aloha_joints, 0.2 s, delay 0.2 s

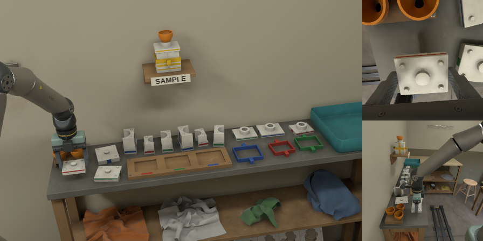R joints 43 21 17 115 -9 45 -22, 432 -215 65, 0 0 -100, 1 -100 0, 79. Torso joints 475. Base. Camera -898 -468 936, 87 -9 -49, -14 -99 -6
[0.757, 0.371, 0.300, 2.008, -0.150, 0.785, -0.377, 0.72, 0.475, 0.000, 0.000, 0.000]

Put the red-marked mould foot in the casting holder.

[0.759, 0.372, 0.300, 2.007, -0.148, 0.786, -0.380, 0.64, 0.475, 0.001, -0.097, 0.000]
